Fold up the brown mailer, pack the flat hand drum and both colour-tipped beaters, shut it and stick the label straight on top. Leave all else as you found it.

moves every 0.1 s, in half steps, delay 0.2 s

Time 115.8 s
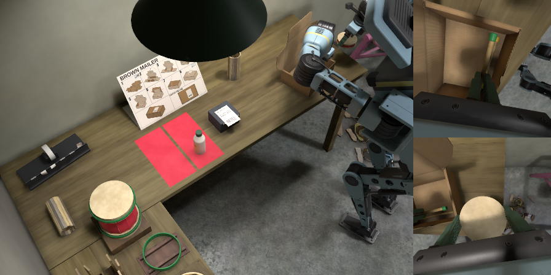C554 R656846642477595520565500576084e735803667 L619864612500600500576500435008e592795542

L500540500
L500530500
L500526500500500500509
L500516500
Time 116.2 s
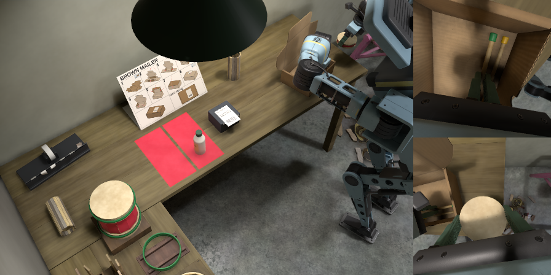C554 R656846642477595520565500576084e735803667 L619878612500600500575500434008e592802543

hold
hold
hold
hold
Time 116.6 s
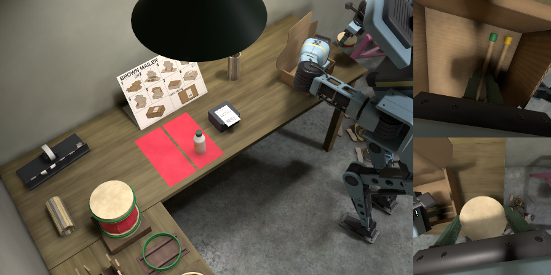C554 R656846642477595520565500576084e735803667 L619881612500600500575500434017e592804543

L500476500
L500450500
L500424500e494456492
L498410499500500500523e495448490
L495404496501500498500e494444485
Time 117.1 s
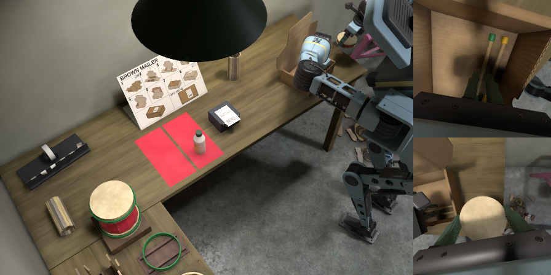C554 R656846642477595520565500576084e735803667 L619876612500600500575500434017e592802543

R495498496 L489412490503500497500
R469500481 L470426477510500491500
R440502467e425498496 L450444462515500486500
R423502459e410496490 L434452452518500483500
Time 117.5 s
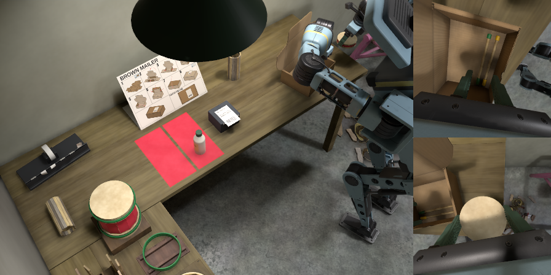C554 R655846642477595520565500576084e735803667 L618856611501600501575500434040e590790539

R424498457e410496484 L433456449519500481500
R428498458e413496476 L435456450519500481500
R430502459e420498475 L434458452521500482500
R429506461e425500472 L430460457521500482500
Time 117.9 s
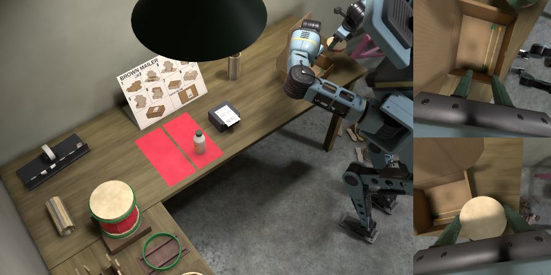C554 R640847634477595520565500576084e716803664 L605845602513598515576500435040e578789519

R429510465 L429464467519500481500
R433516475 L424468489519500481500
R439526481 L420478511519500481500e496520488
R441534488 L416486528519500481500e500520513
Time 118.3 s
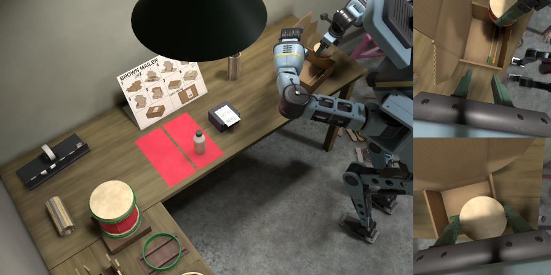C554 R625848626477595520565500576084e699803658 L590836593527592530576499434040e572793500

R446534492 L422490537518500485500e503520528
R466522495502502501497 L451496526511500491500
R488506498501502503497
R501498498499500502497
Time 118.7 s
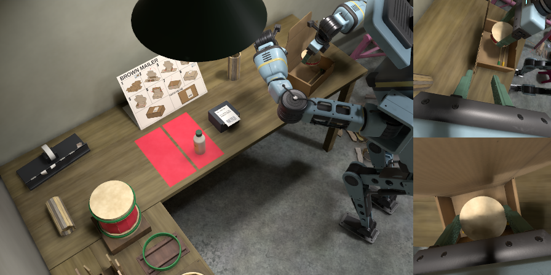C554 R611855623477595520565500576084e688806652 L572832597539582542575498434040e572797501

hold
hold
hold
hold
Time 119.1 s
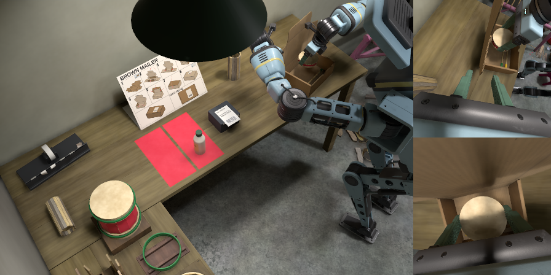C554 R610856622477595520566500575084e687807651 L570832599540581543575499434040e572798502

R494534506 L500500500
R487568513500502500500e499526496
R490580511
R494572506
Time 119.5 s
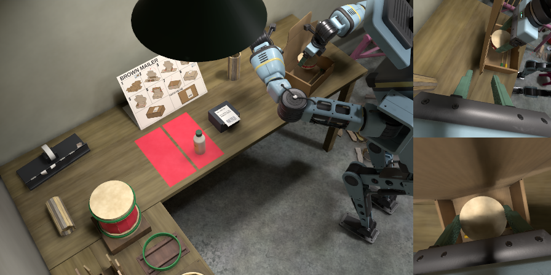C554 R609861623477595520566500575084e687809651 L570832599539581543575499434040e572798502

R499556502500500500497
R500536500
R500526500
R501524498500500500512
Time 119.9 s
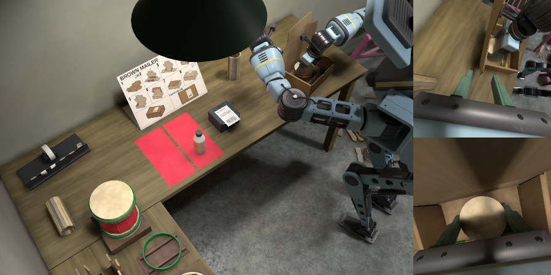C554 R608875624477595520566500575084e687816650 L570832599539581543575499434040e572798502

R500514500
hold
R500500500
hold
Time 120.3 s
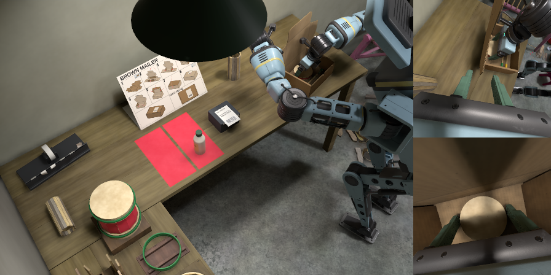C554 R608879624477595520566500575096e687819649 L570832599539581543575499434040e572798502

hold
R500476500
R501450498
R504424495e501454509
R508410494500498500460
R514408496500494500460
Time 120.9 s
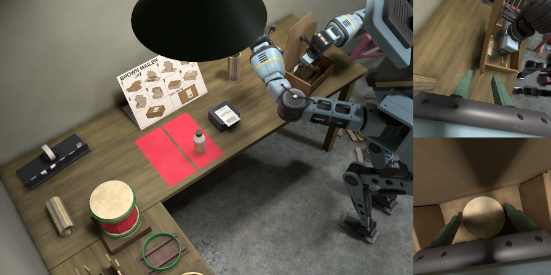C554 R608874624477595520566500575096e687816650 L570832599539581543575499434040e572798502

R518422502500490500460
R521442512500480500466
R526460522498468499500
R530466525498464499500
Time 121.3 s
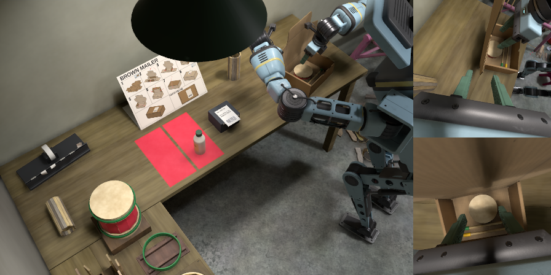C554 R611855624476595520563500578059e689806652 L570832599540581543575499434040e572798502

R530468525500464500500e552482528
R530468525500464500500
R531468526498464499500
R531470526497464501500
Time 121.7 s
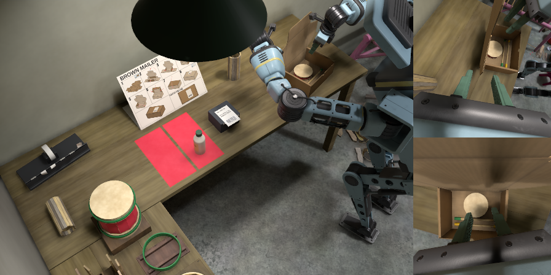C554 R617846628471595512541501591040e699803658 L570832599539581543575499434040e572798502

R530470525499464502500
R530470525500464500500
R528468524500464500500
R523472527498464499500
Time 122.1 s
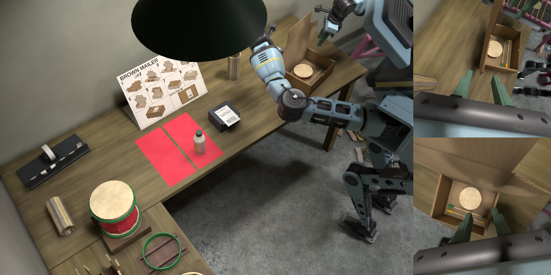C554 R624839634468595504515501599040e710801662 L570832599539581543575499434040e572798502

R517474529498464499500
R511478529500464500500e518494504
R507480530499464502500e514492503
R502484532499464502500e504496501
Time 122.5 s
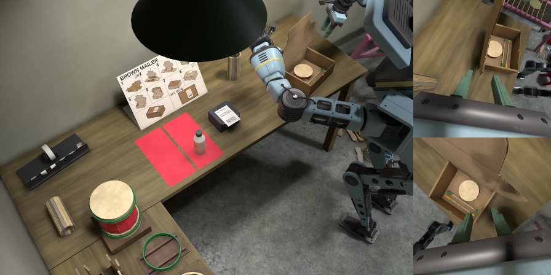C554 R629833640468595494487502599040e717800664 L570832599539581543575499434040e572798502

R497486535500464500500e496498499
R490488535500462500500
R486490535499462502500
R483496537500464500500
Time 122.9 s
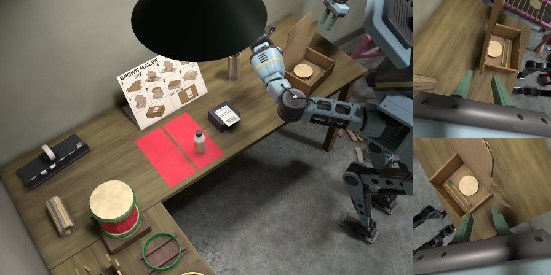C554 R630829647470594485461502592040e718799665 L570832599540581543575498434040e572798502

R481492538500464500500
R481490538500464500500
R482492534499468502500
R488496521499480502500
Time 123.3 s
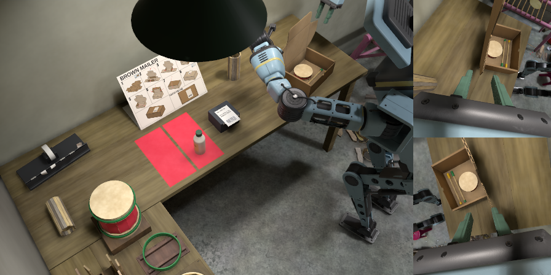C554 R626827655475594477437502577040e712799663 L570832599539581543575499434040e572797502

R497500508
hold
R500500500502500501500
R498506499502500501484 L501504503500500500497
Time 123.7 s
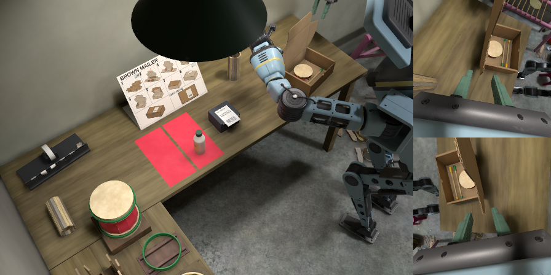C554 R624826660479594473425502566040e707798661 L570832599539581543575499434040e572797502

R492530493 L510526514500500500497
R487556489501498498500 L519548524500500500497
R485556488e494520498 L519548524
R489540490 L515536518500500500497
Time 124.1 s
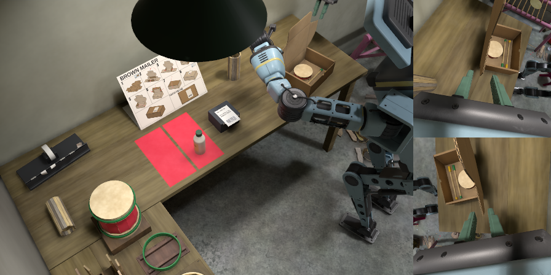C554 R623829659478594474425501566024e707799661 L571834600539581544575499434037e572799503

R496518494 L509516510
L503504503500500500497
L500500500
R500500500499500502476 L500500500500500500497
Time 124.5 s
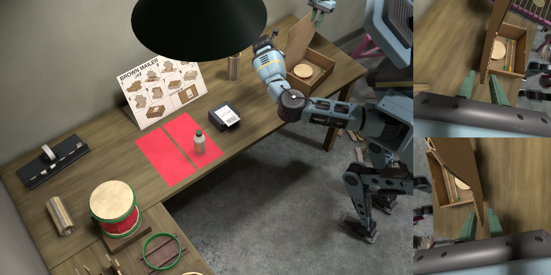C554 R621838657479594473425502566024e706803661 L574842604539581543575499434031e573803506

L500500500
L500500500500500500497
hold
L500500500500500500497
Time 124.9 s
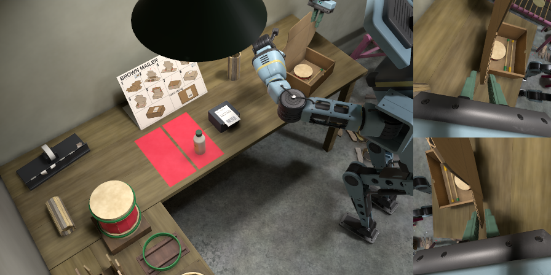C554 R621838657478594473425501566007e706803661 L574842604539581543575499434025e573803506

hold
L500500500500500500497
hold
L500500500500500500497
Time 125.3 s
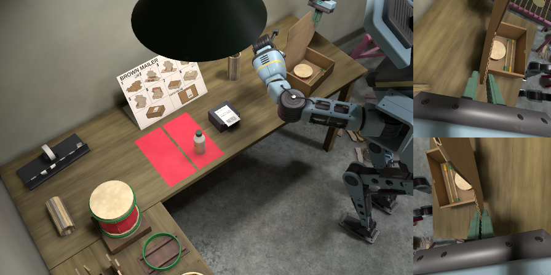C554 R621838657478594473425501566002e706803661 L574842604539581543575499434019e573803506

hold
L500500500500500500497
hold
L500500500500500500497
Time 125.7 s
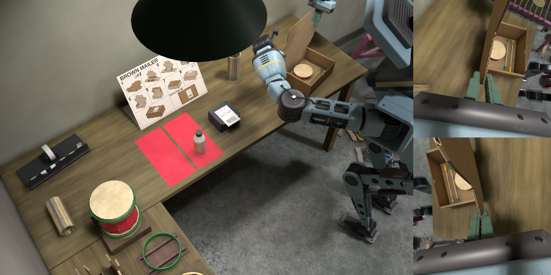C554 R621838657478594473424501566002e706803661 L574842604539581543575499434013e573803506

hold
R501500498500504500500 L502500501500498500497
R504500495501516498500 L507500498500484500500
R508500490501530498500 L513500494500470500500
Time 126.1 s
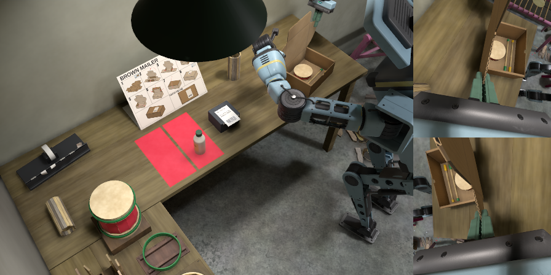C554 R621838657478594473425501566002e706803661 L574842604539581543575499434003e573803506

R509500486501536498500 L515500493500464500500
R509500486501538498500 L515500493500462500500e495480465
R506502487501538498500 L515500494500462500506
R506502487499538497500 L516500495500464500500
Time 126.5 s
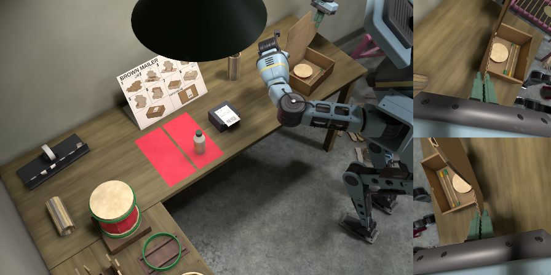C554 R622838656474594478438501579002e710804663 L576842602531581550586498449002e572802499

R505500485499538497500 L516500497500464500500
R505500485501538498500 L515500499500462500500
R503500484501536498500e508490503 L517500500497462501500
R503500484501538498500e504488501 L517500500497462501500
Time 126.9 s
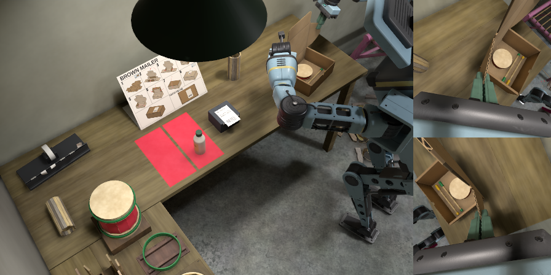C554 R624838653469594486463501593002e715804664 L579842601516581556597498475002e571797493

R501500484501538498500e500492500 L516500501498464499500
R499500485501536498500e494492498 L516500503498464499500
R499500485501536498500 L516500503499464502500
R499502485501538498500 L518500504499464502500
